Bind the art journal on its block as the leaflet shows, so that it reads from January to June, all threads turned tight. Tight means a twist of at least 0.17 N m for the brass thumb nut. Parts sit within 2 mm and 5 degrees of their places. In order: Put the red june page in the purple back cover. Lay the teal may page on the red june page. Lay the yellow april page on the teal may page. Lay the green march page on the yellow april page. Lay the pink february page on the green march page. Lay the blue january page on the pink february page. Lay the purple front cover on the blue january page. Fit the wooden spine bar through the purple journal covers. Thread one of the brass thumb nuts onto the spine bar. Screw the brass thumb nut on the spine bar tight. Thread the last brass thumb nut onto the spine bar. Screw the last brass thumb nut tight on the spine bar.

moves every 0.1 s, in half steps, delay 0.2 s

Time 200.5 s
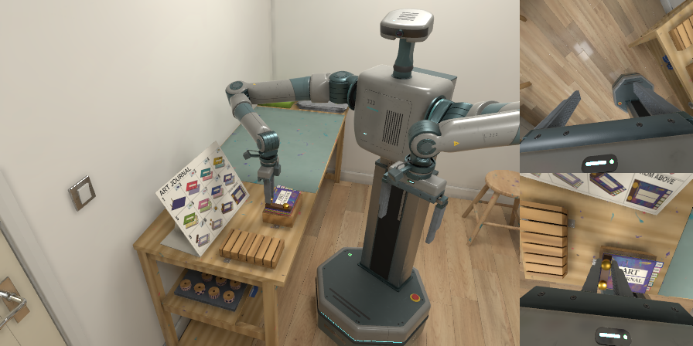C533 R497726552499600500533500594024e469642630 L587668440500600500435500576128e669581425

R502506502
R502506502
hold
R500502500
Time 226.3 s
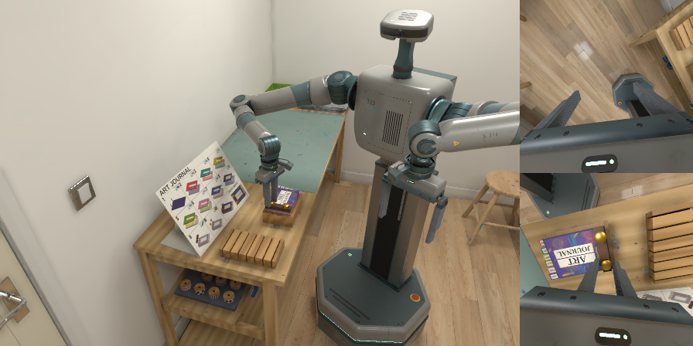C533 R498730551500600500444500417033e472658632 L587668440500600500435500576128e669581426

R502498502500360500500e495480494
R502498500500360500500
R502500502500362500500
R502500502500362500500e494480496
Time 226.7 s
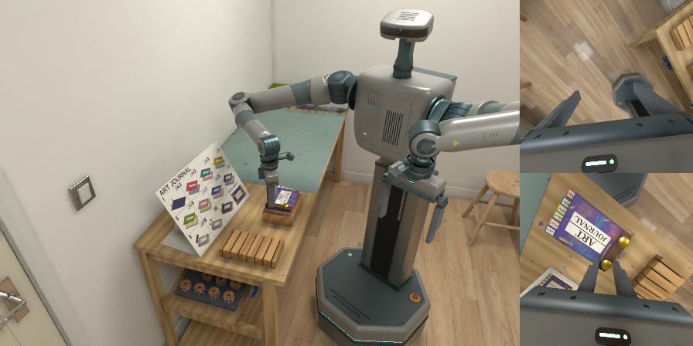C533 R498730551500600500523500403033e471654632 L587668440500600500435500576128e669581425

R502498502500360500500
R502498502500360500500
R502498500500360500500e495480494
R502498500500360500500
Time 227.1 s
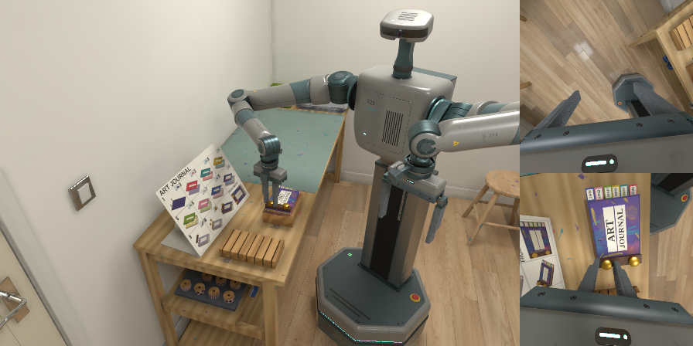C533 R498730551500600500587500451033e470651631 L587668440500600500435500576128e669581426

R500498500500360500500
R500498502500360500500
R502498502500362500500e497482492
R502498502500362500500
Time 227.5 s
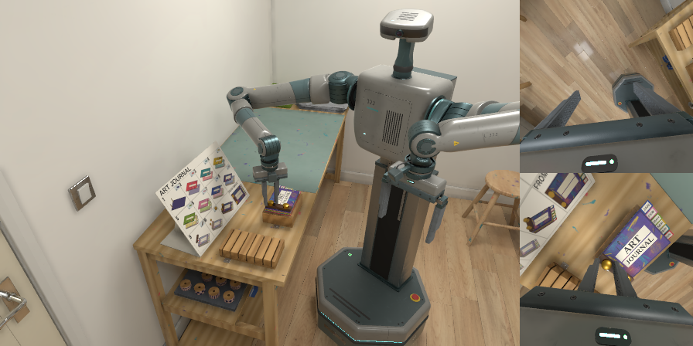C533 R498730551500600500595500531033e470648630 L587668440500600500435500576128e669581426

R502498502500360500500
R502498500500360500500e495478492
R502498500500360500500
R502498500500360500500
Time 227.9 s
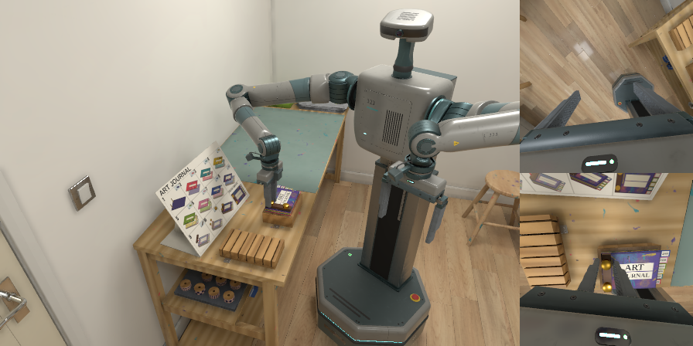C533 R498730551500600500542500591033e469645629 L587668440500600500435500576128e669581425

R502498502500360500500
R500498502500360500500e497478492
R500498502500362500500
R502498502500362502500
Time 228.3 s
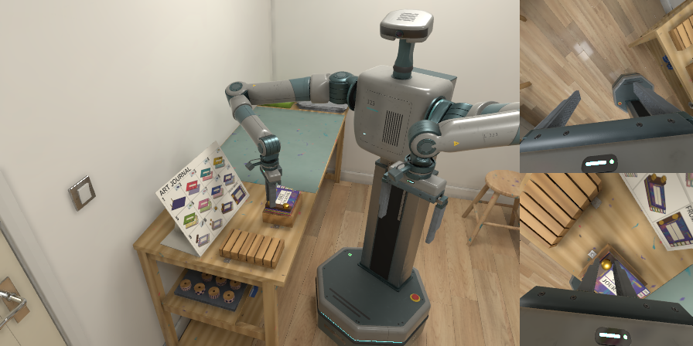C533 R498730551500600500462500592033e469642628 L587668440500600500435500576128e669581426

R502500500500368502500
R502500502500406502500
R500498500500450500500
hold
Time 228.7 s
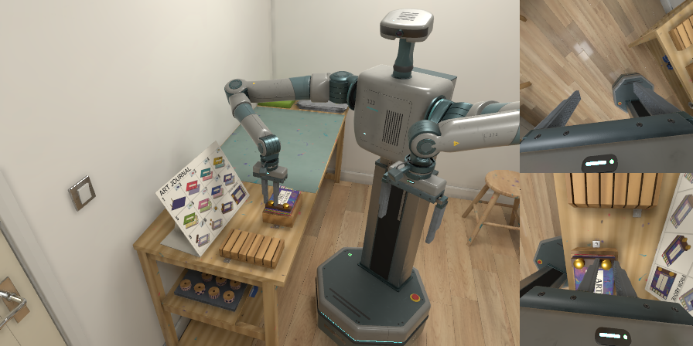C533 R498730551500600499407500537033e468638628 L587668440500600500435500576128e669581425

R502498502500498500482
hold
hold
hold
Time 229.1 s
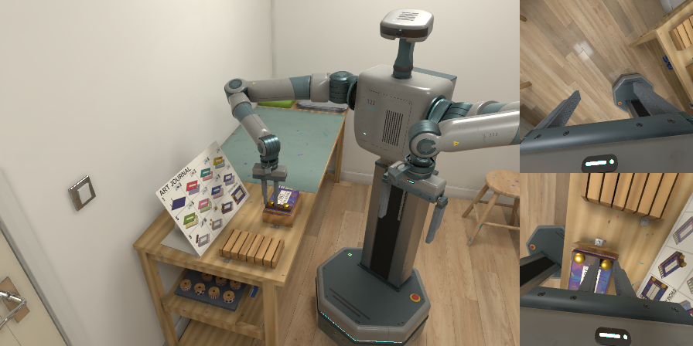C533 R498730551500600499403500524024e468638627 L587668440500600500435500576128e669581425

R502498502500508500500
R502498502500544500500e500502496
R502498502500588500500
R502498502500620500500
R502498502500632500500e502518500
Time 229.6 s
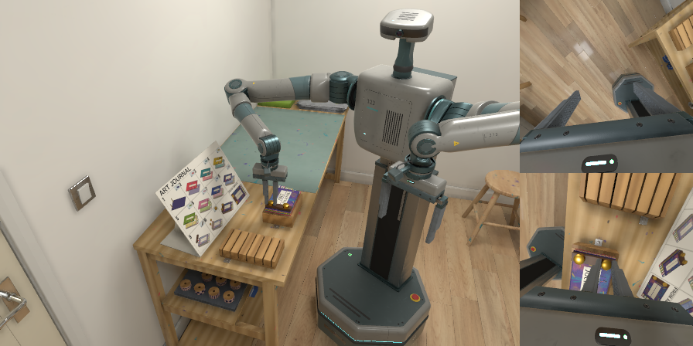C533 R498730551500600499405500531024e468638627 L587668440500600500435500576128e669581425

R502500502500636500500
R502500500500636500500
R502498500500636500500e502518500
R502498500498636498500
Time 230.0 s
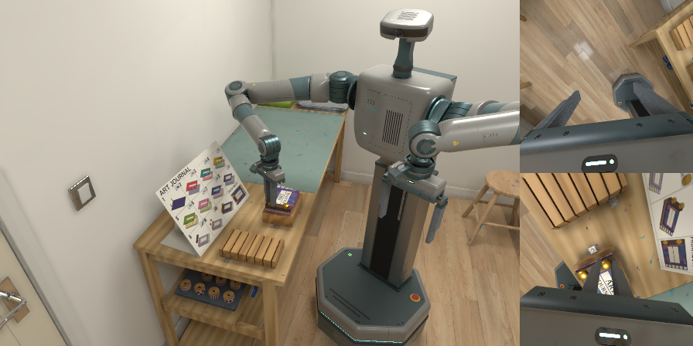C533 R498730551499600500450500587024e468641628 L587668440500600500435500576128e669581425

R502498500498638500500e502512504
R500498502498638500500
R500498502500636500500
R500498500498636500500
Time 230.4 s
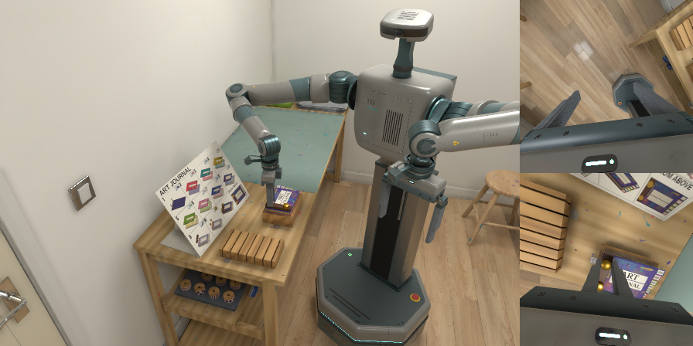C533 R498730551500600500529500596024e469644629 L587668440500600500435500576128e669581425

R502498500498636500500e504518502
R502500500498636500500
R502498502500636500500
R502498502500636500500e502514504
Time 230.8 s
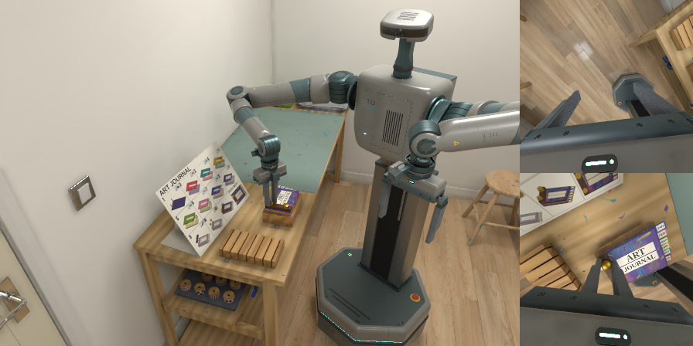C533 R498730551500600500589500546024e470647630 L587668440500600500435500576128e669581425

R502498502500638500500
R502498502500638500500
R500498502500638500500
R500498502500636500500e504516502
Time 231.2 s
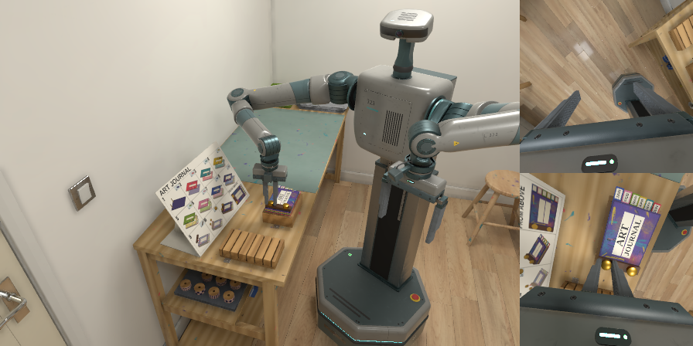C533 R498730551500600500595500467024e470650631 L587668440500600500435500576128e669581426

R500498502500636500500
R500500502500636500500
R500500502500636500500e504518502
R500498502500638500500
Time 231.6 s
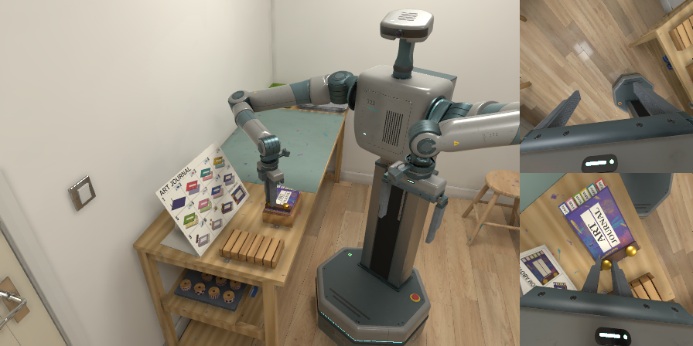C533 R498730551500600500542500409024e471653631 L587668440500600500435500576128e669581426

R500498502500638500500
R502498502500632500500
R502500502500598500500e504514498
R502500500500560500500
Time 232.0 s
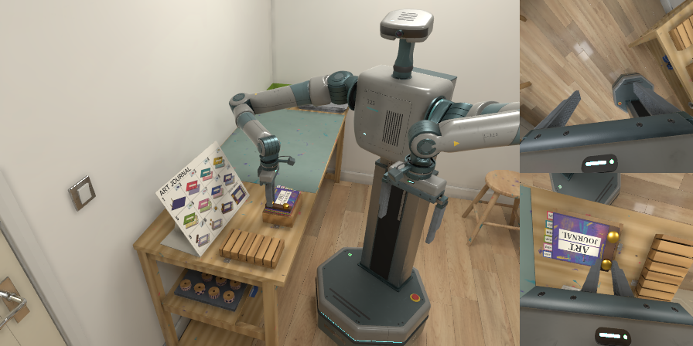C533 R498730551500600500463500407025e472656632 L587668440500600500435500576128e669581426

R502500500500530500500
R502500500500518500500
R502500500500514500500
R502498500500512500500
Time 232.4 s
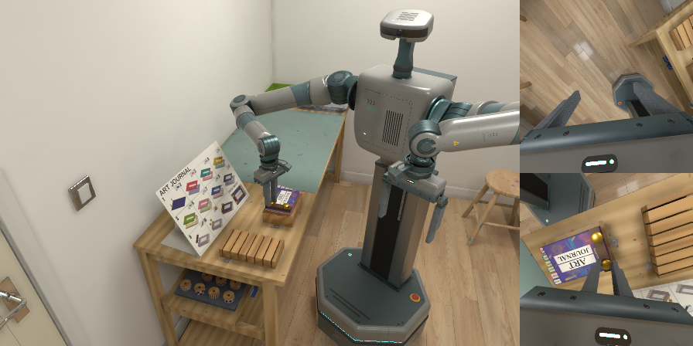C533 R498730552500600500426500433024e472658632 L587668440500600500435500576128e669581426

hold
hold
hold
R500498502500500502510
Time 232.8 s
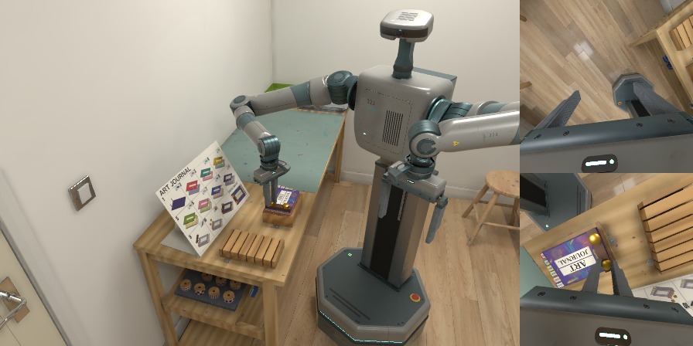C533 R498730551500600500421500438024e472658632 L587668440500600500435500576128e669581426

hold
hold
hold
hold
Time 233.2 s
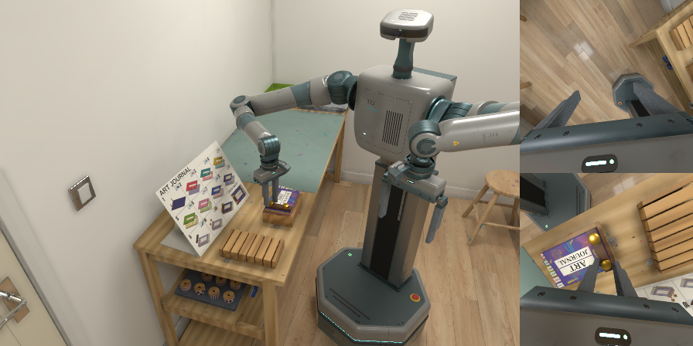C533 R498730551500600500421500438034e472658632 L587668440500600500435500576128e669581426

hold
R502500500500456500500
R502500500500410500500e494484497
R502498500500374500500
R502498502500364500500
R502498502500360500500
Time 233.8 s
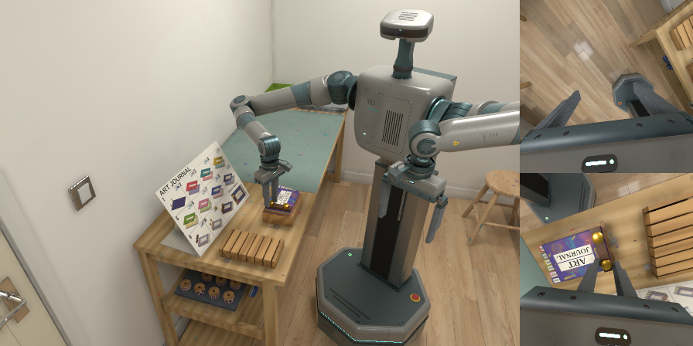C533 R498730551500600500436500423034e472658632 L587668440500600500435500576128e669581426

R502498502500368500500e494480497
R502498502500406500500
R502498502500450500500
hold
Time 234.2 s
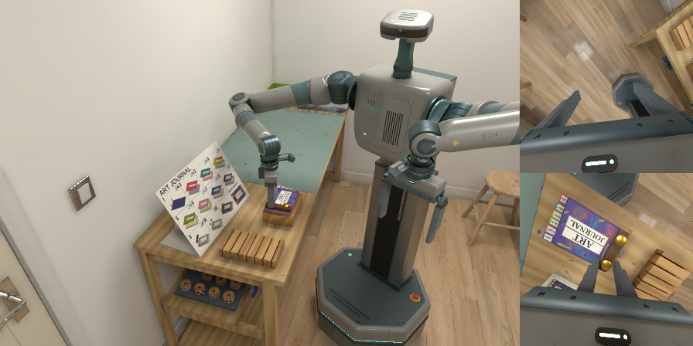C533 R498730551500600500511500401034e471654632 L587668440500600500435500576128e669581426

R500498502500498500481
hold
R500498502
hold
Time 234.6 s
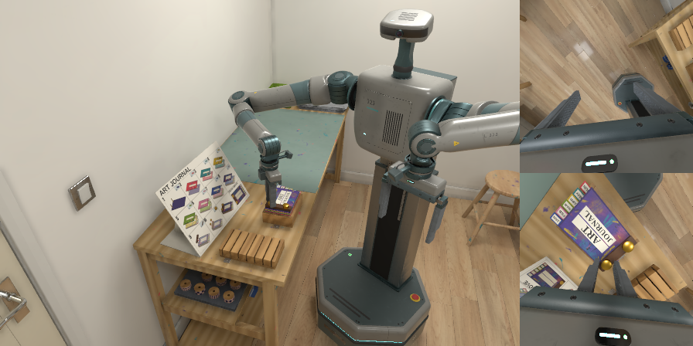C533 R498730551500600500532500405024e471653631 L587668440500600500435500576128e669581426

R500498502500508500500
R500498502500542500500
R500498502500582500500
R502498502500612500500
R502498502500622500500e504516500
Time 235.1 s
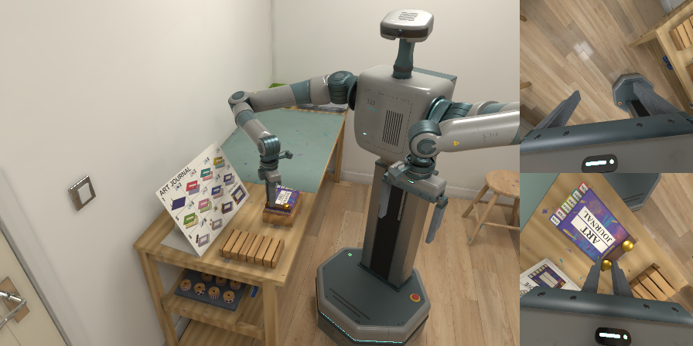C533 R498730551500600500526500404024e471653631 L587668440500600500435500576128e669581426

R502500502500626500500
R502500502500620500500
R502500502500592500500
R502500500500556500500
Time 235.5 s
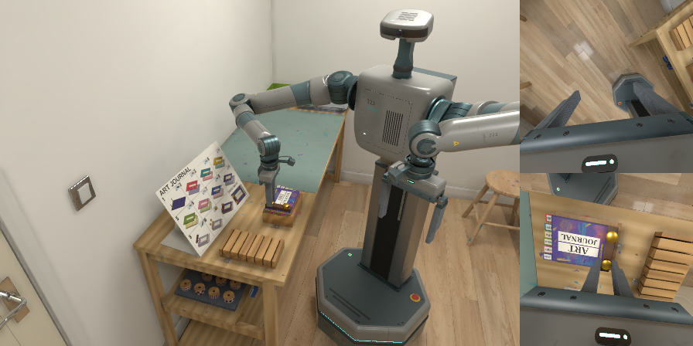C533 R498730551500600500460500408025e472656632 L587668440500600500435500576128e669581426

R502500500500530500500
R502498500500518500500
R502498502500514500500
R500498502500512500500e498496498
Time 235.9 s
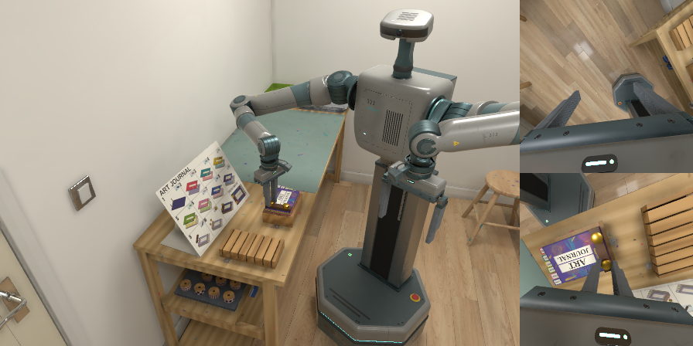C533 R498730551500600500426500433024e472658632 L587668440500600500435500576128e669581425

hold
hold
hold
hold
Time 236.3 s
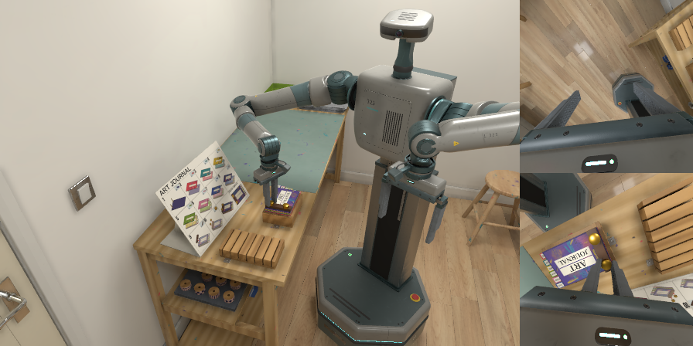C533 R498730551500600500421500439024e472658632 L587668440500600500435500576128e669581426

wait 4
R502498500500500502512
hold
hold
hold
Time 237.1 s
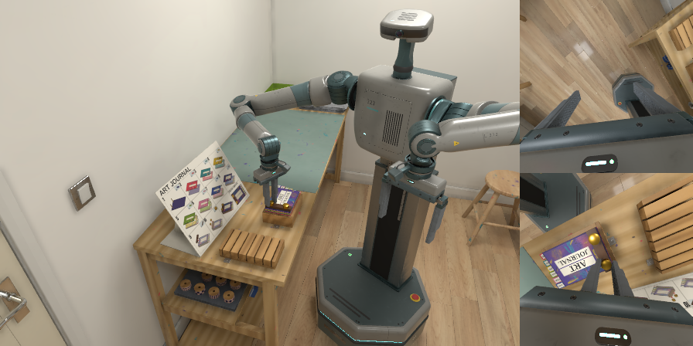C533 R498730551500600500421500439036e472658632 L587668440500600500435500576128e669581426

hold
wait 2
R500498502500500500479
hold
hold
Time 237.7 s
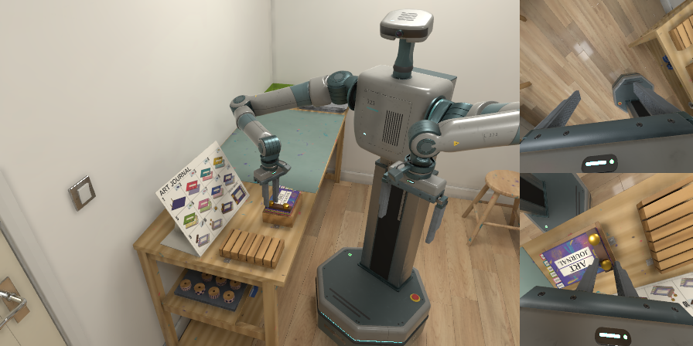C533 R498730551499600500421500439031e472658632 L587668440500600500435500576128e669581426

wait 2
R500498502500504500500
R500498502500508500500
R500498502500512500500
R502498502500512500500
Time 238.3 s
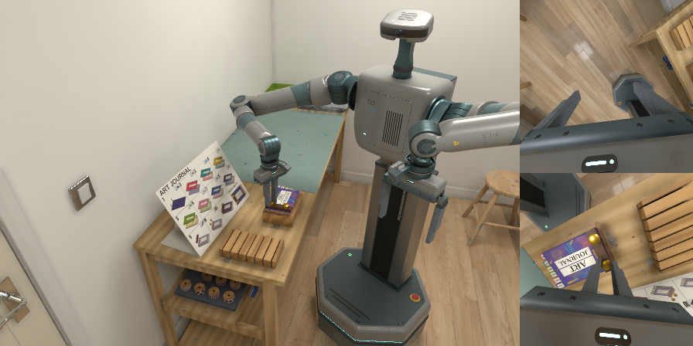C533 R498730551500600500420500440024e472658632 L587668440500600500435500576128e669581426

hold
hold
hold
hold
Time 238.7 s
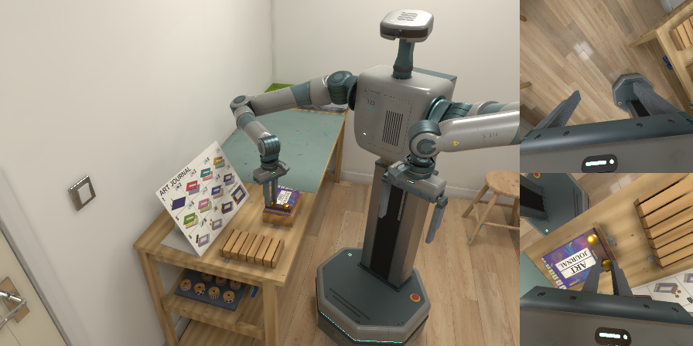C533 R498730551500600500417500444024e472658632 L587668440500600500435500576128e669581426

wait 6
R502498500498502500512
hold
hold
R500498502500500500500
hold
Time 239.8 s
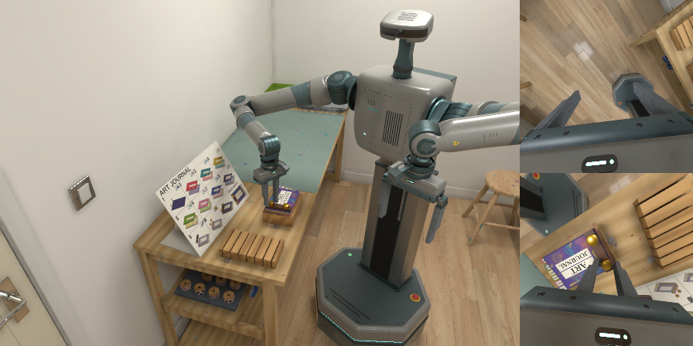C533 R498730551500600499417500445036e472658632 L587668440500600500435500576128e669581426

hold
hold
R502498502500454500500
R502498502500416500479
R502498500500418500500e494484496
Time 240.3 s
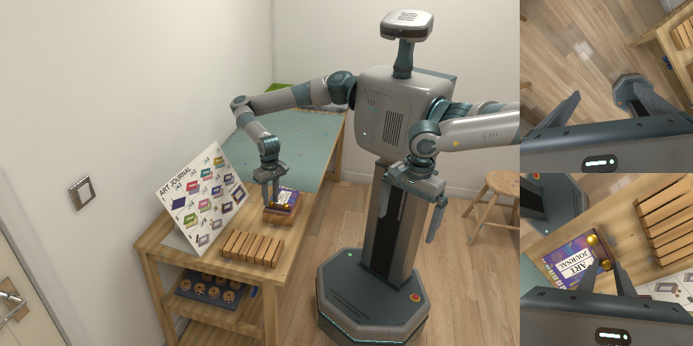C533 R498730551500600500417500444036e472658633 L587668440500600500435500576128e669581426

hold
R502498500500484500500
hold
R500498502500502500500
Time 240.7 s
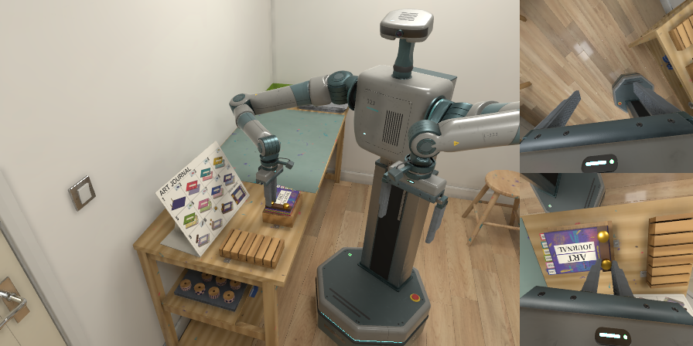C533 R498730551500600500445500416024e472656632 L587668440500600500435500576128e669581426

R500498502500508502500
R500498502500512502500
R502498502500512500500
R502500502500508500500
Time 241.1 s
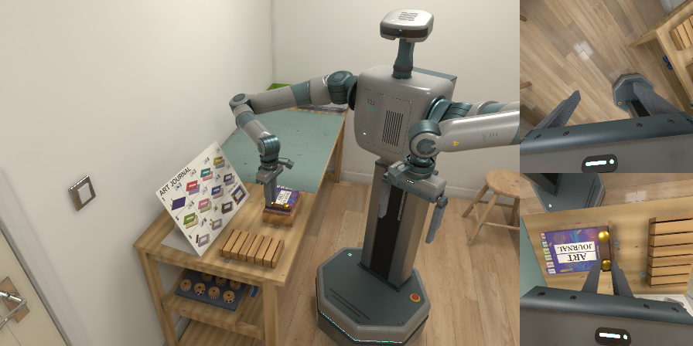C533 R498730551500600500444500417024e472656632 L587668440500600500435500576128e669581426

hold
hold
R502500500500502500500
hold
hold
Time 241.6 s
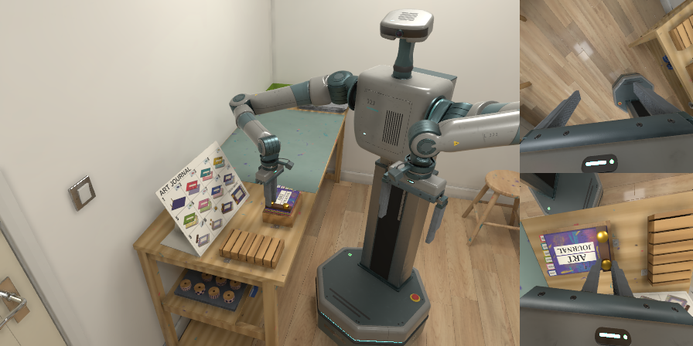C533 R498730551500600500441500419024e472656632 L587668440500600500435500576128e669581426

hold
hold
hold
hold
R502498502500502500512
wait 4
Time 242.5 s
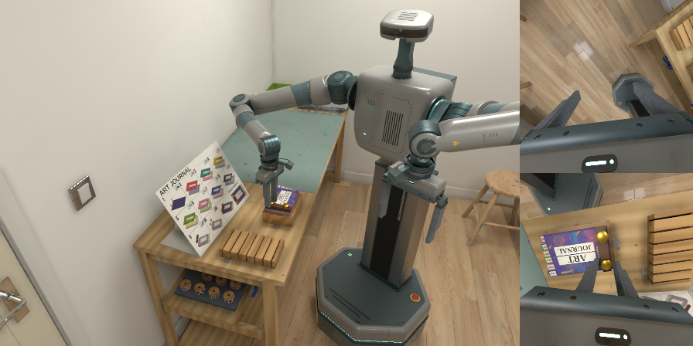C533 R498730551500600500440500420036e472657632 L587668440500600500435500576128e669581426

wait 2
R500496500500498500500
R500480500500494500500
R502458500500486500500
R504428500500476500500
R508404501500468500540
R514390497500464500540
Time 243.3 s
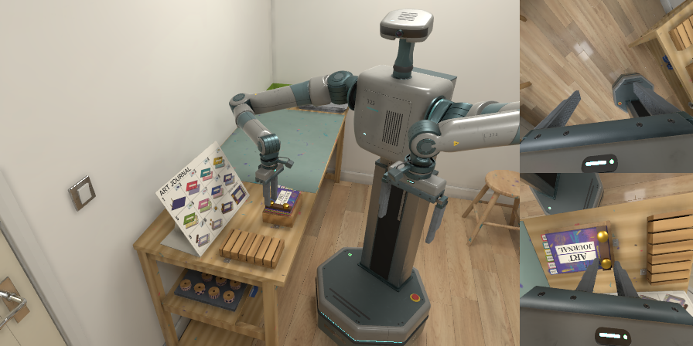C533 R498727551500600500443500418036e472655632 L587668440500600500435500576128e669581426

R523388494500464500540
R525402494500468500540e488450471
R525422494500474500540e490458473
R516452497500484500500
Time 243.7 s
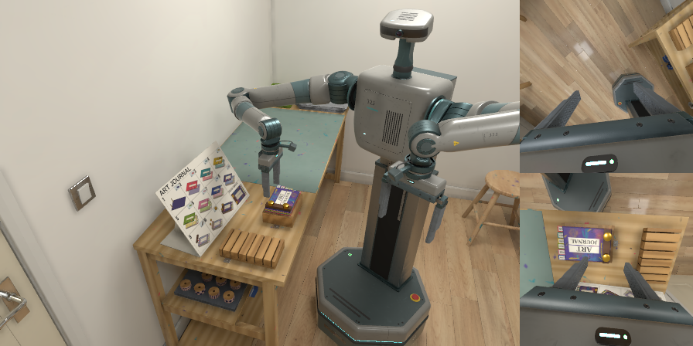C533 R500710551500600500460499408087e470647630 L587668440500600500435500576128e669581426

hold
hold
hold
hold
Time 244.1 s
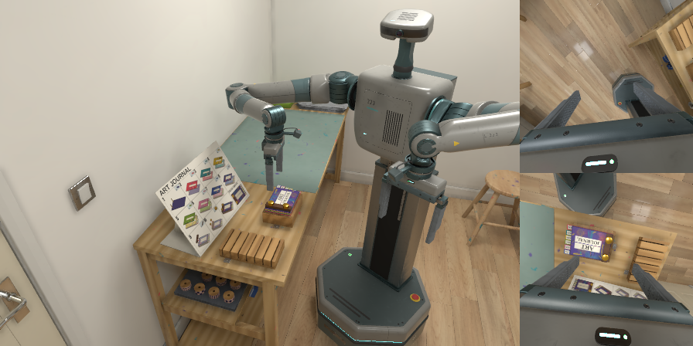C533 R503700550499600499471499404127e468642627 L587668440500600500435500576128e669581426

hold
hold
hold
hold
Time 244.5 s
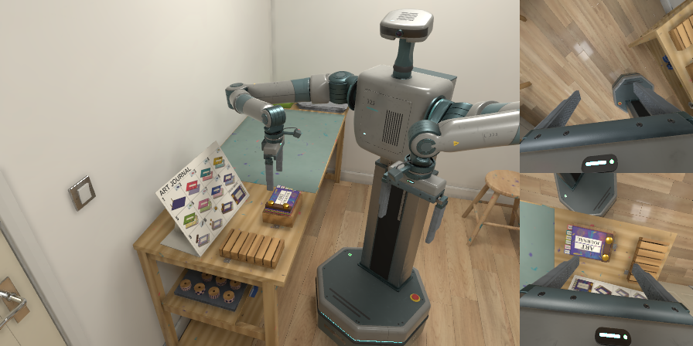C533 R503700550500600500471500404127e468642627 L587668440500600500435500576128e669581426

hold
hold
hold
hold
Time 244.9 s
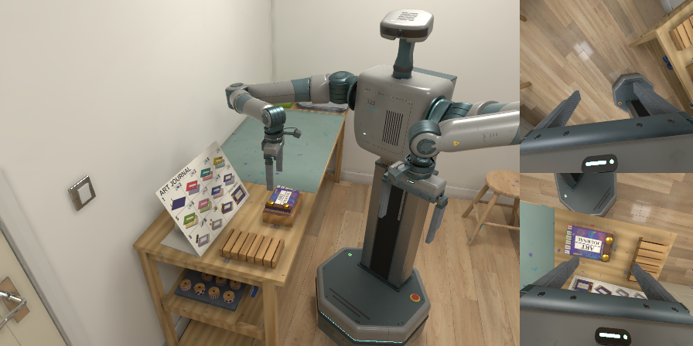C533 R503700550500600500471500404127e468642627 L587668440500600500435500576128e669581426

done
